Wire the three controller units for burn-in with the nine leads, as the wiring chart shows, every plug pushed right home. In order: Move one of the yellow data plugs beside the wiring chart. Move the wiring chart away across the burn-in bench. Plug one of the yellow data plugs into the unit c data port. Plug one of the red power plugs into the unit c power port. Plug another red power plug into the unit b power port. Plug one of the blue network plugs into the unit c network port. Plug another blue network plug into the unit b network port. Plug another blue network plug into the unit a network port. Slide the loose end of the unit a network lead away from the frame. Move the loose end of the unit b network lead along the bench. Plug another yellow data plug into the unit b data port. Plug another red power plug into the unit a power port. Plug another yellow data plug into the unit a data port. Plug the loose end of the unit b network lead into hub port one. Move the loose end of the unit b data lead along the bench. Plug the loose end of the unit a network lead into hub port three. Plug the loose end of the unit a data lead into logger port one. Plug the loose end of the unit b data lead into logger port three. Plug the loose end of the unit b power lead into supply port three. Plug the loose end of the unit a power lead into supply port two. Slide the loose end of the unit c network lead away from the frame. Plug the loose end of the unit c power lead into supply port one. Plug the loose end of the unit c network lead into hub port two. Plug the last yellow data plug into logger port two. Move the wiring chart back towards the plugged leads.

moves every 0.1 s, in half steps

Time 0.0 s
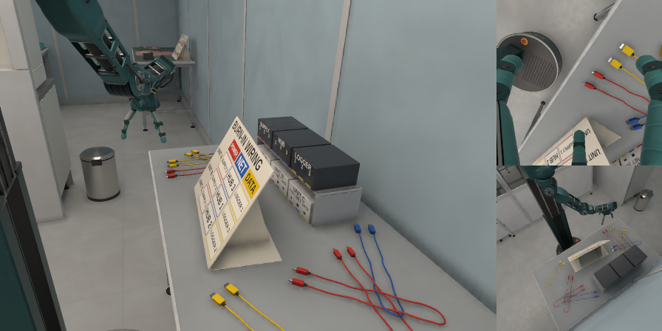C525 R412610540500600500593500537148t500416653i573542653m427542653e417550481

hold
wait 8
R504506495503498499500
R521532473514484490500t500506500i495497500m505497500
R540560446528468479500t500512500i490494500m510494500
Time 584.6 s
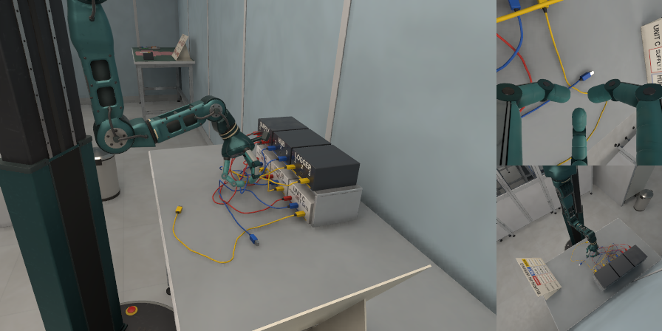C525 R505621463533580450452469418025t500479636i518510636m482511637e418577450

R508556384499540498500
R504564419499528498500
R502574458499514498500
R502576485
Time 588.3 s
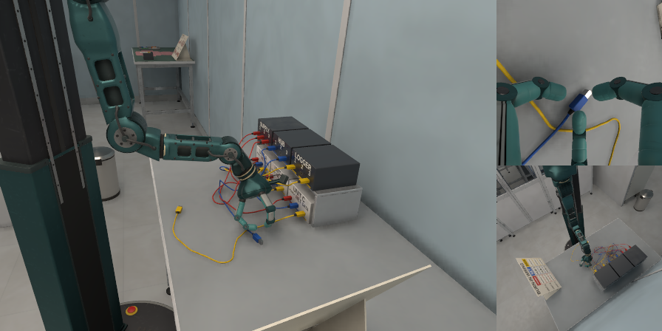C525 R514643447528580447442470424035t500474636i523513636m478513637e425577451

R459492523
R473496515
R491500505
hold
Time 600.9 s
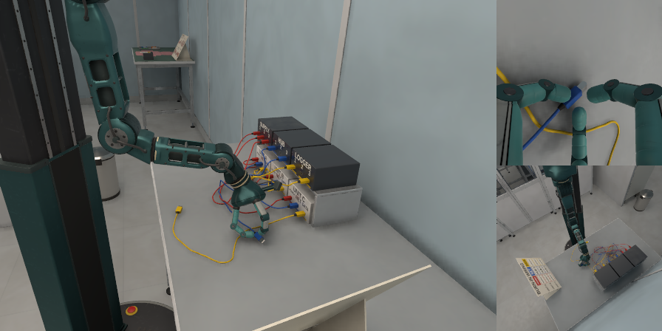C525 R512647443531580449446470421023t500479637i517510637m483510637e422577450

hold
hold
Rt500501499
hold
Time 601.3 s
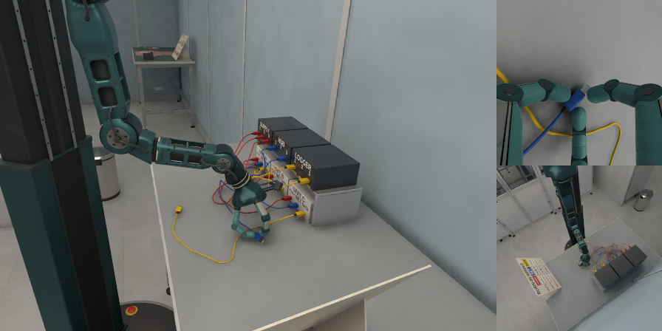C525 R512648443531580449447470421023t500479638i517510637m483510637e423577450

hold
hold
R503500501
R505498503
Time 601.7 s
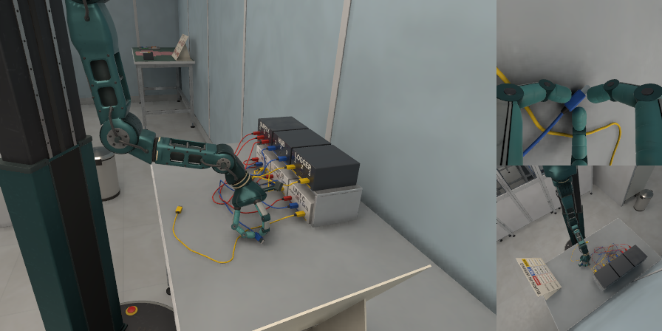C525 R513648443531580449447470421023t500480637i517510637m483510637e423577450

R508498504
R508498504
R506498505
R505498503
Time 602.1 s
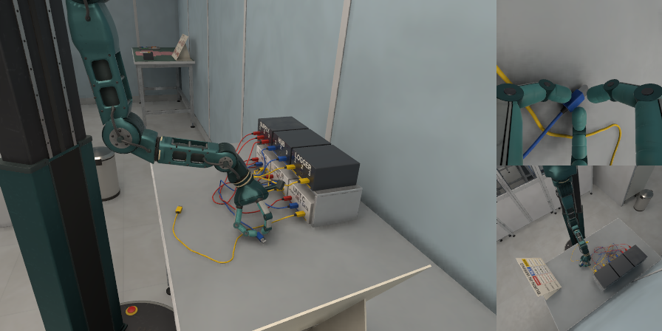C525 R514647444531580449447470421023t500480637i517510637m483510637e424577450

R505498503
R505498503
hold
hold
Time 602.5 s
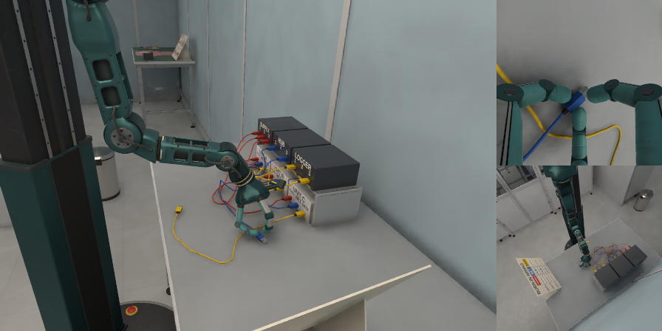C525 R515647444531580449447470421023t500480637i517510637m483510637e425577450

hold
hold
R498502501
R496504499
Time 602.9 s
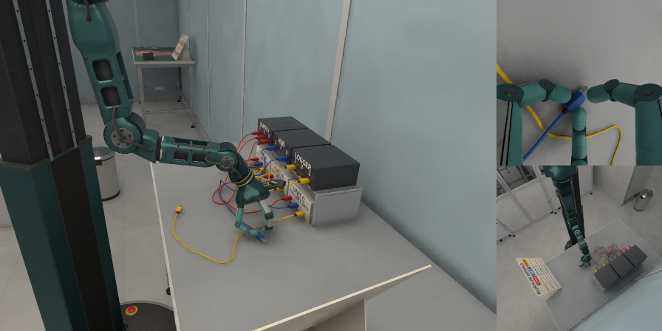C525 R515647444531580449447470421022t500480637i517510637m483510637e425577450

R494506500
R494508500
R494512500
R494514500498502501500
